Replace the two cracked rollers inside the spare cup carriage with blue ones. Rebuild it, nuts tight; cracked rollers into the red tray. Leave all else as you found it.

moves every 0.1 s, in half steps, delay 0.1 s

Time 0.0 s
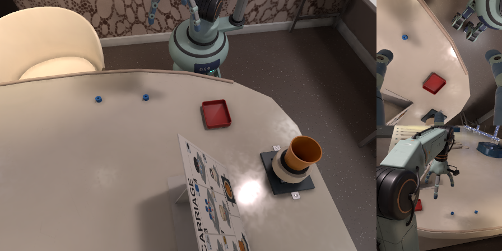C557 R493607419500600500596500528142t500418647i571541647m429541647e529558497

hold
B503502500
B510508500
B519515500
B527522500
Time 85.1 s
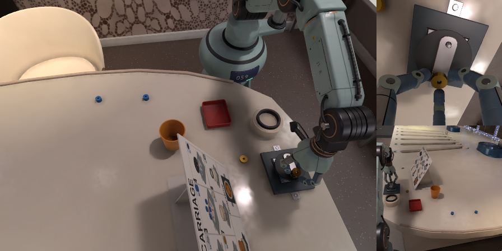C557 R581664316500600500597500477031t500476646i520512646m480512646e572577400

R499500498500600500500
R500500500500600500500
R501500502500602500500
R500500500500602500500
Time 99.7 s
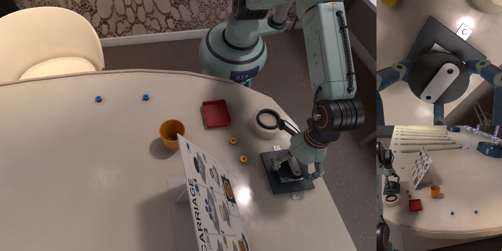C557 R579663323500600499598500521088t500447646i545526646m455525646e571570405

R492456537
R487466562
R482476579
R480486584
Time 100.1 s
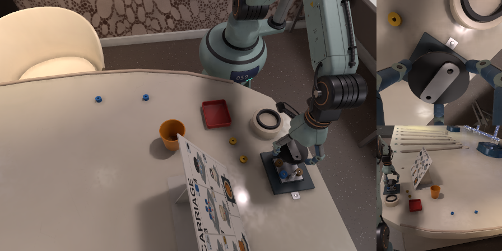C557 R577655335500600499598500521088t500447646i545525646m455525646e570559416

R480494584
R482498583
R482504583
R480508584
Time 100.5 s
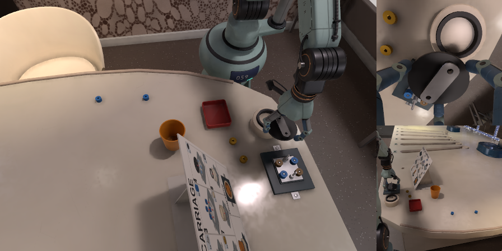C557 R573655354500600499598500521088t500447646i545525646m455525646e568549430

R484512572
R488512554
R493508528
hold
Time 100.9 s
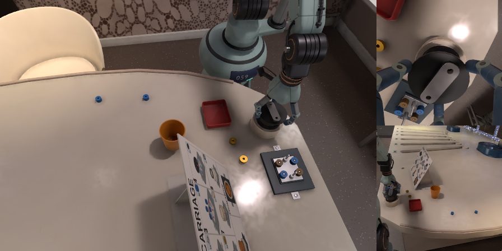C557 R570658366500600499598500521088t500447646i545525646m455525646e567546437

R500500500
hold
R500502500
R503516501
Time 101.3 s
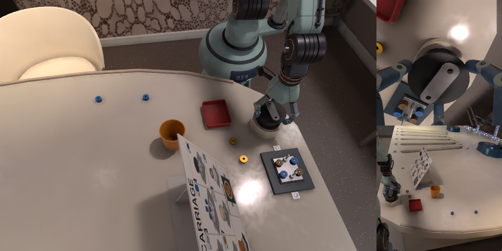C557 R570658366500600500598500521088t500447646i545525646m455525646e567545438

R503530501
R500528500
R500522500
R501518502
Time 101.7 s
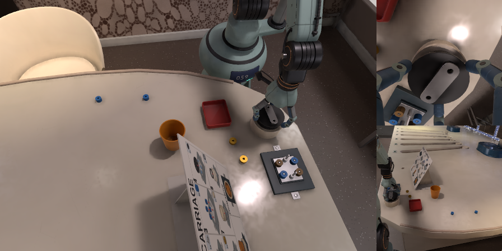C557 R571664366500600500598500521088t500447646i545525646m455525646e567547434

R501514502
R500506500
R499502498t500510500i486492499m514493499
Rt500503500i495497500m505498500
R500502500t500499500i501500500m499500500
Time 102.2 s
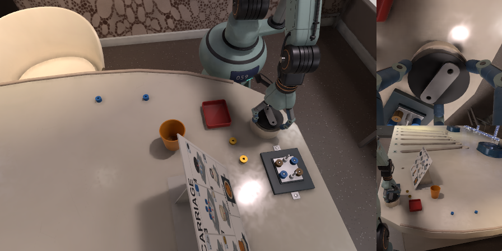C557 R571666366500600500598500521090t500446647i545526647m454526647e567547433

Rt500497500i502502500m497501500
Rt500495500i504502500m496502500
Rt500493500i507504500m494504500
Rt500496500i505503500
Rm498502500
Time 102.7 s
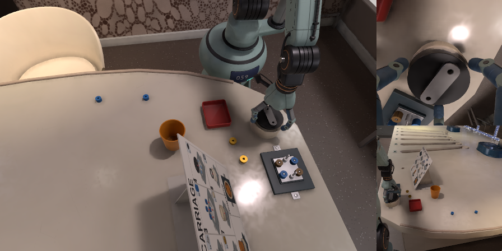C557 R571666366500600500598500521103t500439647i552529647m448529647e567548433

hold
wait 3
R500480500
R501460497t500508500i495497500m506497500
R503452484t500514500i490494500m511494500
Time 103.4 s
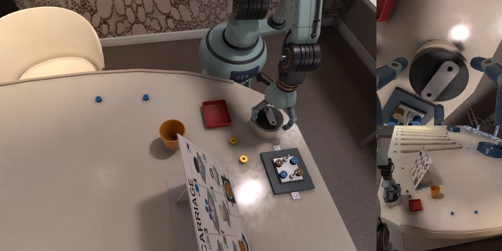C557 R571662366500600499598500521102t500441647i551529647m449529647e567546435

R506456466i489494500m511494500
R513470438i489494500m511494500
R519482412i489494500m510494500
R523494400t500507500i490494500m510494500
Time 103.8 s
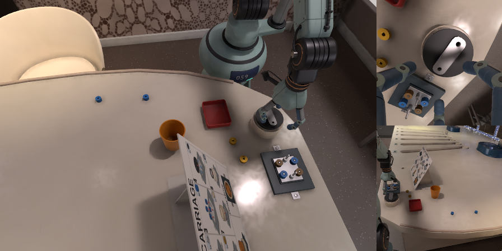C557 R573654353500600500598500521073t500453647i538522647m462522647e568550429

R523500395t500511500i490494500m510494500
R523508400t500512500i489494500m510494500
R521514402t500512500i490494500m510495500
R519520418t500511500i495497500m504498500
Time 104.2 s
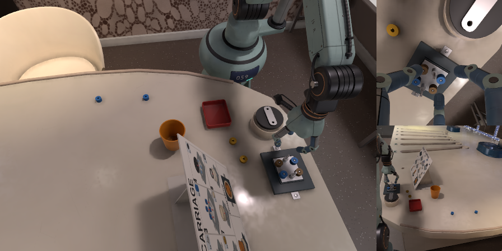C557 R578655331500600501598500521046t500467647i526515647m474515647e570563412

R513520442t500505500i497498500m504498500
R506514470i497499499
Rt500505498i491495497m509495497
Rt500504499i496498499m503498499
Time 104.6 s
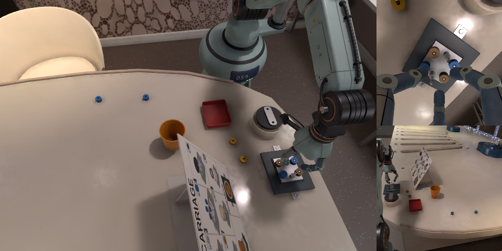C557 R579659323500600500598500521037t500472647i522513646m477513647e571570405

R500498500t500508498i492495497m508495497
R498500501500498500500t500498501i504502501m496502501
R488500507500486500500i505503502
R477502513500472500500
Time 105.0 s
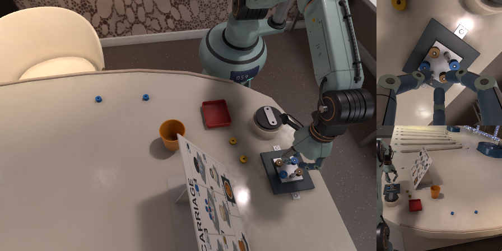C557 R579659323500600500597500523027t500477646i518510645m482511645e571570406

R471506515500466500500
R473510514500466500500
R483520511500472500500
R491534505500480500500
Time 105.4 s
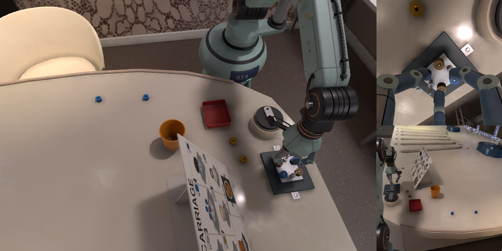C557 R573661326500600500588500548036t500474646i522513647m478513646e569567408

R496544501
R498546501
R500538500
R500528500500498500500
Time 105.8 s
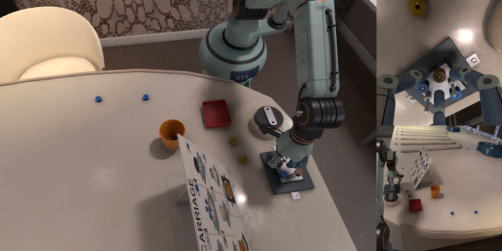C557 R572670327500600500586500552036t500474646i522513647m478513646e568570405

hold
R500504500
Rt500505500i495497500m503498501
hold
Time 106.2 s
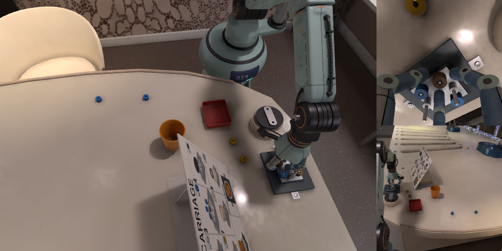C557 R572672327500600500585500552035t500475647i522513647m478513646e569571404

Rt500505500m504498500
Rt500505500i495497500m505497500
Rt500505500i495497500m505497500
Rt500505500i495497500m505497500
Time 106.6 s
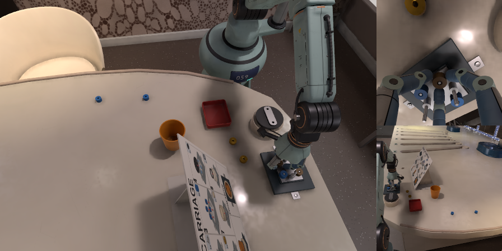C557 R572672327500600500585500552023t500481647i516510647m482510647e569571404

Rt500505500i495497500m505497500
Rt500501500i497498499m502499499
Rt500504498i493496496m506496497
Rt500507496i489494493m510494494
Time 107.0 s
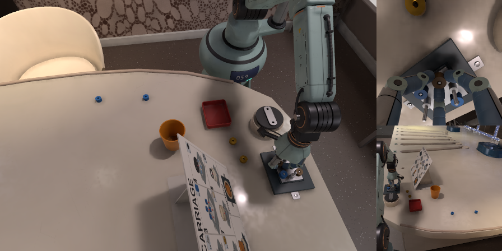C557 R572672327500600500585500552018t500483647i514508648m485509647e569571404

Rt500506497i491495495m508495496
Rm508496496
hold
hold
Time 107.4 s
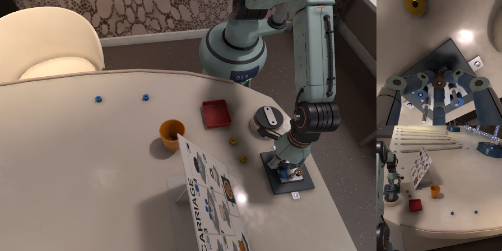C557 R572672327500600500585500552017t500484646i514508647m485508647e569571404

R500480500
R500460500
R500452500
R499452503500502500500
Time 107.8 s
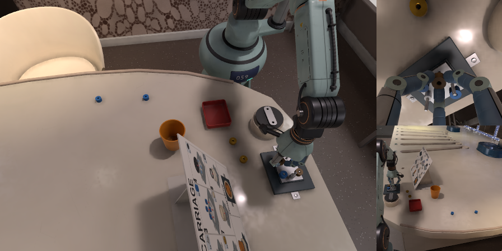C557 R573665327500600500585500552017t500483647i514508647m485508647e568568407

R490452512500510500500
R476452528500518500500
R459464551500526500500
R444476568500532500500
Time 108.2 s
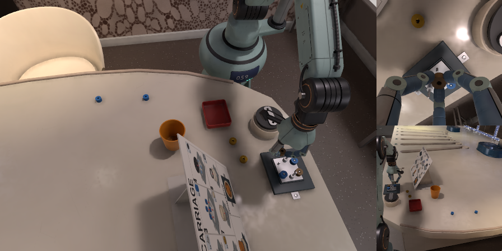C557 R567656333500600499591500541017t500483647i514508647m485508647e566560414

R436488575502534499500
R434494576503534501500t500507496i491495495m509495495
R437500577503534501500t500508496i489494494m510494494
R437504577503534501500
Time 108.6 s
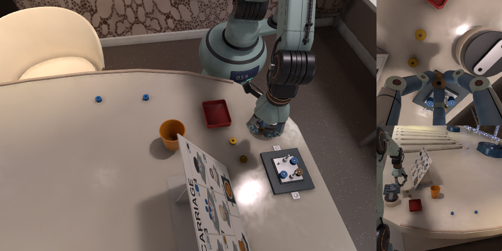C557 R554654350501600499599500516016t500484646i514508647m485508646e561551427

R437508577501534502500
R437512577500534500500m510494495
R437514577502534499500
R436516575503532501500t500507497i490495495m509495496
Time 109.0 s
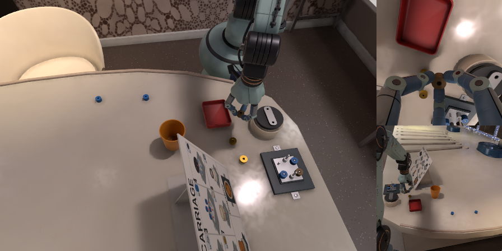C557 R540656367501600499599499489016t500484646i514508647m485508646e558545438

R439522572501532502500t500506497i491495495m508495496
R443526570501532502500t500507497i490495495m509494496
R457528552503526501500t500508496i489494494m510494494
R473528531503518501500m511494495
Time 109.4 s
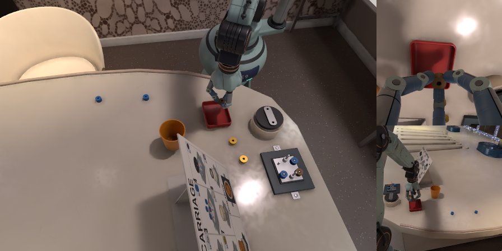C557 R528662382501600499595499467016t500484646i514508646m485508646e555543443

R487520516t500507497i491495496m509495496
R496506506500502500500t500505498i493496497m507496497
hold
R500498500501500502500i492496496
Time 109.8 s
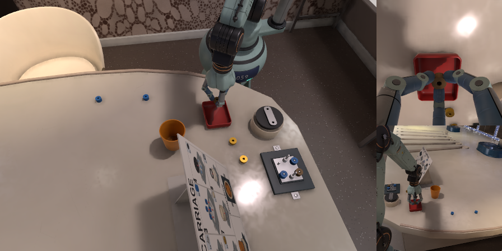C557 R527664384501600500593499463017t500483646i514508647m485508646e555543443

hold
hold
R499518492
R498534488
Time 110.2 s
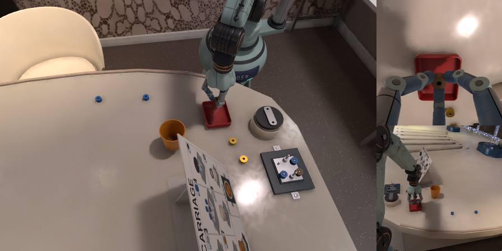C557 R526666384500600500593500463017t500483646i514508647m485508646e554544441

R499540492
R499536496
R500528500
R501522502
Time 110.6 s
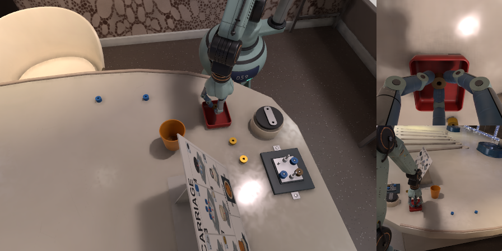C557 R526673382500600500593500463017t500483646i514508647m485508646e552547435

R500516500
R500512500
R500508500
Rt500504498i494497497m506497497
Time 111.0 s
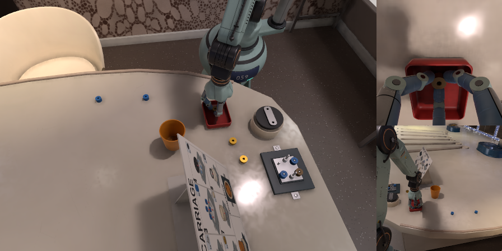C557 R526676382500600500593500463017t500483646i514508647m485508646e551548434

Rt500501499i498499499m502499499
Rt500499500i501501500m499501500
Rt500497500i503502500m497502500
Rt500496500i503502500m497502500
hold
Rt500499500i502501500
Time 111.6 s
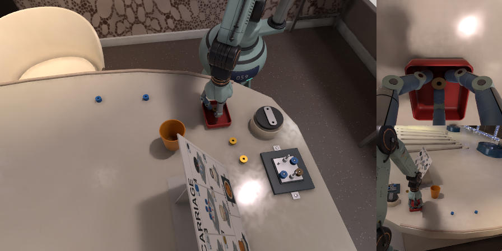C557 R526676382500600500593500463025t500479646i517510646m482510647e551548434

hold
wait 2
R500480500
R498458501
R484446504500496500500i501501500
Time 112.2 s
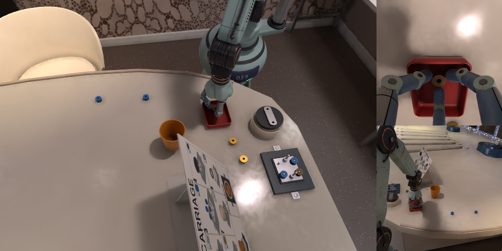C557 R526673382500600500593500463026t500479646i518510646m481510647e552547435

R465446509500490500500t500495500i505503500m496502500
R435456515500488500500
R412468522500486500500m497502500
R398480525502484499500
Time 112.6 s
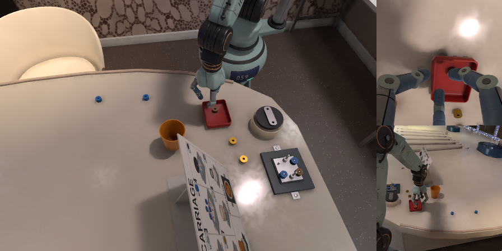C557 R516663385500600499596500470034t500475646i522513646m479512647e552544442

R396490526502484499500
R396496524501484502500
R396500526501484502500
R396504526501484502500
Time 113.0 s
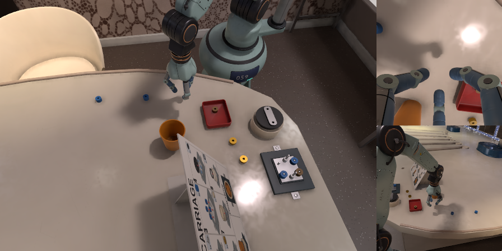C557 R490660392501600500599499484035t500474646i523513647m478513647e540547441

R396508526501486502500
R398512525501486502500
R400516524499484503500
R422522518499486503500
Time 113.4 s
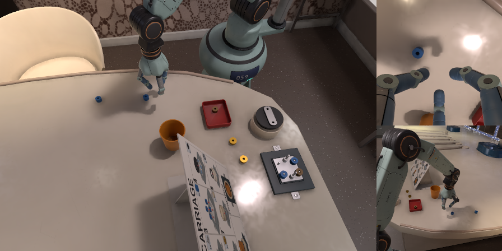C557 R468663398501600500600499496035t500474646i523513647m478513647e527552439

R445524514501490502500
R470516507
hold
R500500500
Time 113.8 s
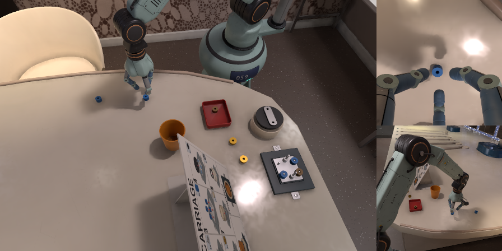C557 R460666400501600500600499500035t500474646i523513647m478513647e522555438

hold
R499502498
R502516493
R504532488
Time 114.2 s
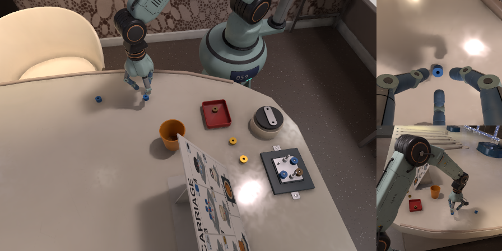C557 R460667399500600500600500500035t500474646i523513647m478513647e521556437

R503538490
R500538496
R500532500
R500524500
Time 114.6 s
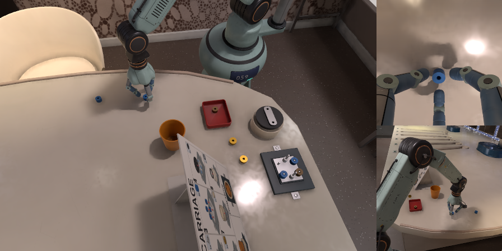C557 R461675398500600500600500500035t500474646i523513647m478513647e518559434

R500512500
hold
hold
Rt500504500i496498500m504498500
hold
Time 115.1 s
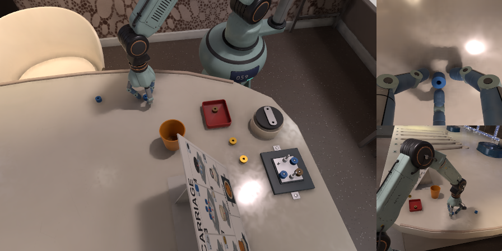C557 R461677398500600500600500500034t500475646i522513647m478512647e518560434

Ri496498500m504498500
Rt500504501i496497500m504497500
Ri496497500m504497500
Rt500504500i496497500m504497500
